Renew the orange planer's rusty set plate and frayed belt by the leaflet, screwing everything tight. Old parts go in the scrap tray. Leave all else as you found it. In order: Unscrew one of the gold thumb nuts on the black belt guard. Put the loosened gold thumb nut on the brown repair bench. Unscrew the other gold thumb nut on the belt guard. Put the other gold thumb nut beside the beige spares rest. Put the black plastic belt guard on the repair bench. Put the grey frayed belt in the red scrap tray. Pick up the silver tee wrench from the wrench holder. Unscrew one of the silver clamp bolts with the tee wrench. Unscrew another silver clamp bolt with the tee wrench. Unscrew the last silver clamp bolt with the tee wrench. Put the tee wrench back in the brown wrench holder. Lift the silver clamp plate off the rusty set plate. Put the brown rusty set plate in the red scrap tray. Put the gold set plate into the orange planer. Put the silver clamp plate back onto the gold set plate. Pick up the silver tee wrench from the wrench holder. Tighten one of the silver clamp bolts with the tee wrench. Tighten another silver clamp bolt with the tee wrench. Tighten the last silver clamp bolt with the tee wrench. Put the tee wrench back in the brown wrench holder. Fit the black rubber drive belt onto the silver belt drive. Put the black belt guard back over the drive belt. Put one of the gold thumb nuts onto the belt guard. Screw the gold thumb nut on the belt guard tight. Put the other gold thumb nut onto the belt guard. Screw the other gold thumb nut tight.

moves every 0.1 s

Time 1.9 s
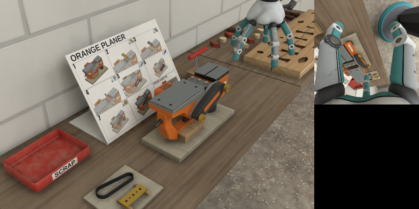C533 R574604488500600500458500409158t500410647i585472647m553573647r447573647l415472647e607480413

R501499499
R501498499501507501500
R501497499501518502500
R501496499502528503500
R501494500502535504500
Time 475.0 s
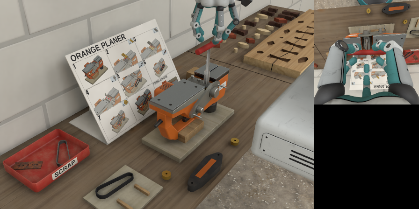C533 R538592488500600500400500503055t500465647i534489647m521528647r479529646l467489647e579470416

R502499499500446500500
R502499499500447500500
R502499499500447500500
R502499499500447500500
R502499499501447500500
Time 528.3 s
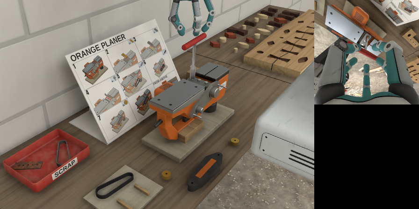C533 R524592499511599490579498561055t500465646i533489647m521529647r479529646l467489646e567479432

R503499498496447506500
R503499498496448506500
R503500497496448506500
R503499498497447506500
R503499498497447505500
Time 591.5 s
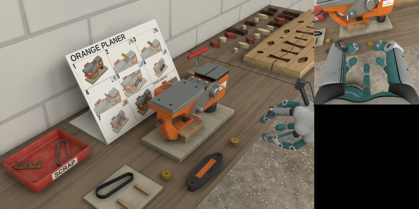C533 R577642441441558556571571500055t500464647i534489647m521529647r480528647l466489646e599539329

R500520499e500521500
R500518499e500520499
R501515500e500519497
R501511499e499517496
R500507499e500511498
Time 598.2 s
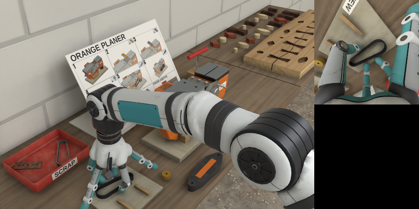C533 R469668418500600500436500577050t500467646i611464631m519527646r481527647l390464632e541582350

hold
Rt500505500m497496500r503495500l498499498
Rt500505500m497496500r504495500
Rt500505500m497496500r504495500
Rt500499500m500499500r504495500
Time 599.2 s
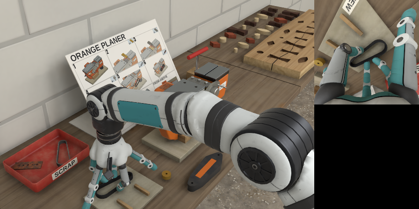C533 R469668418500600500436500577032t500475646i604466637m514520646r488519646l393465634e541582350

Ri497501502l506502505
Rm493486493l505502504
Ri498501501r507485492
R501498500i496501503l503501502
R501491500i495502503
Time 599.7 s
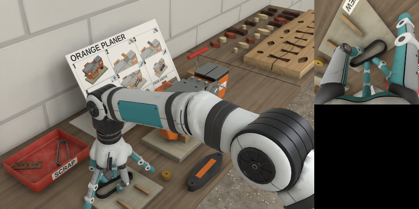C533 R469668418500600500436500577032t500475646i600468640m514520646r488518646l399467640e541582350

R503481500500501501500
R510470501499505505500i499500500r506485492l502501501
R521465503498510509500i498501501m494486493
R536473507496517516500i497501502l503501502
R548486509493523521500i496501502l504501502
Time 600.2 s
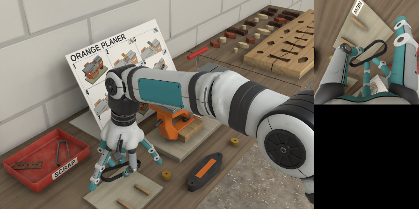C533 R477655420487599498448495585032t500475646i595470643m514520646r488518646l403468641e552571347

R555492510490527524500
R557493510488528525500
R558494511485527525500i498501500l502501501
R558494511482526525500i498501501r506484492l503501501
R557494512480526525500
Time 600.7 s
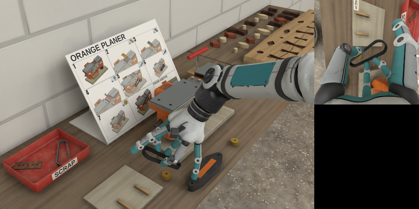C533 R505651426442582493497506600032t500475646i590471645m514520646r488518646l408470644e577558344

R556494514479527525500i499500501m495485493r505484492l503501501
R554493518479529524500
R551493522480531524500
R546494524481533524500
R541494526482533523500
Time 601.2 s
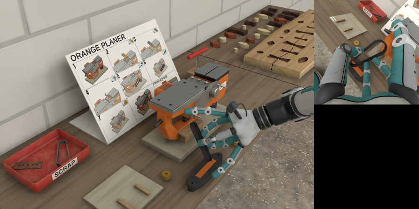C533 R532647437413547511537549579032t500475646i589471645m514520646r487518646l410471645e592559347

R537493527483532524500
R535494527484531525500
R534495528485529527500
R533494529486527529500
R521495532488522528500m496485493r505484492
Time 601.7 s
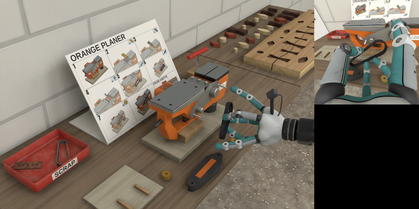C533 R551643453415514550535587535032t500475646i589471645m514520646r487518646l410471645e599561351

R504496535491517524500
R490497530495510515500
R485498519498504506500
R488498508
hold
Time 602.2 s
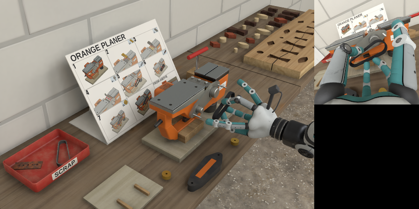C533 R550642467423500563518596522032t500475646i589471645m514520646r487518646l410471645e596567358

hold
hold
Rt500519490m497485494r504483492
hold
hold
R499499498
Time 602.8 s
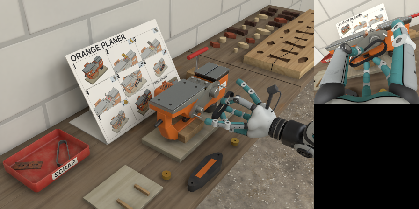C533 R549642467423500563518596522032t500475646i589471645m514520646r487518646l410471645e596567358

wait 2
R500498499
hold
R498498500
R493499504501501501500m497485493r503483492
R488499508
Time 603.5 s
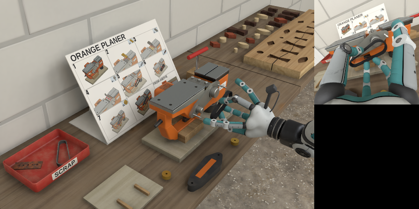C533 R548642468423500564518596523032t500475646i589471645m514520646r487518646l410471645e595567359

R485499511500501502500
R486498511500501502500
R489499508
R494499505501501500500
R495499503
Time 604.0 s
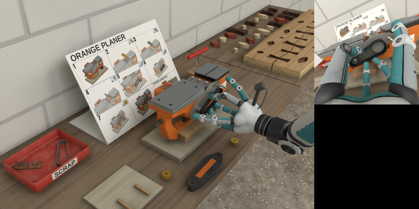C533 R541642473424498565517596523032t500475646i589471645m514520646r487517646l410471645e592570362

R495498503
R495498503
R496498502
Rt500520489m498485494r502484493
hold
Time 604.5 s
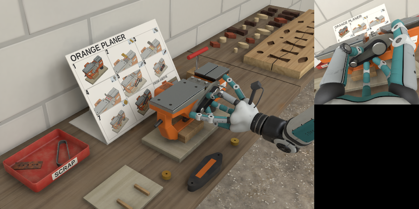C533 R539642474424498565517596523033t500474646i589471645m514520646r487518646l410471645e591571362

hold
Rt500512494m498492497r503491496
Rt500502499m500498499r500498499
Rt500499500m501500500r499500500
Rm501500500r499500500
Rt500499500m501500500r499500500
Rm501501500r499501500
Rt500496500m503503500r497503500
Rt500493500i511497494m505506500r493509500l490497494
Rt500494500i513496492m506507500r493508500l487496492
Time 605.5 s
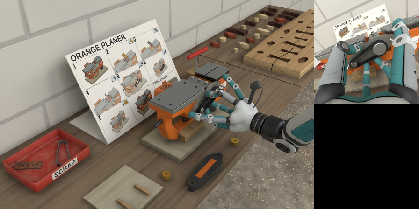C533 R539642475424498565517596523047t500467646i594469643m518525646r483524646l406469642e591571362

R501499499t500497500i513496492m503504500r496505500l483495489
Ri512496491m501501500l486496491
Ri511496491l490497493
Ri508497493l495498495
Ri505498495
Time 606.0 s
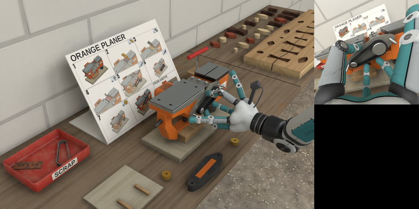C533 R539642475424498565517596523052t500466646i611464631m520528646r480527646l389464631e591571362

R502499498l498499498
R506499494l498499498
R512499488
R521498481i501500500l498499498
R525498479
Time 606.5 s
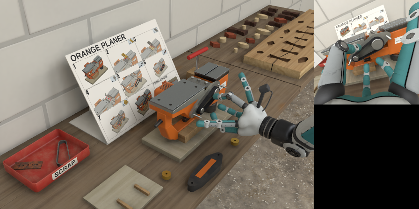C533 R546642469424498565517596523052t500466646i613463628m520528646r480527646l388463630e593568360

R522498482
R514499487
R507499493
hold
hold
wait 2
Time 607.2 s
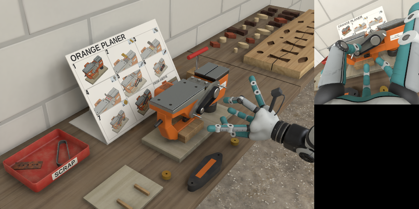C533 R551642465424498565517596523052t500466646i613463629m520528646r480527646l387463629e596566358

R497499494494500495500t500497500m502503500r498503500
R493500488487500490500t500494500m503505500r496505500
R491499481483500486500t500495500
R489500479480500483500
R489500478479501481500
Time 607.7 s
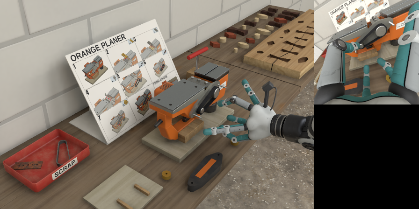C533 R547643458426527562535594501063t500460647i613463629m523532646r476532646l387463629e594557345

R489500479479502481500
R490500482481502483500
R491500485483502485500
R492501486485502486500
R492501486486502487500
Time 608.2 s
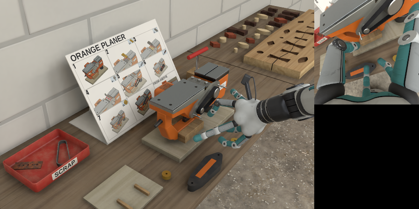C533 R542645449442565549560575471064t500460647i613463629m523533646r476532646l387463629e590551332

R492501486486502487500
R492501485485502486500
R491501484484503485500
R490502482483504483500
R489503481481504481500
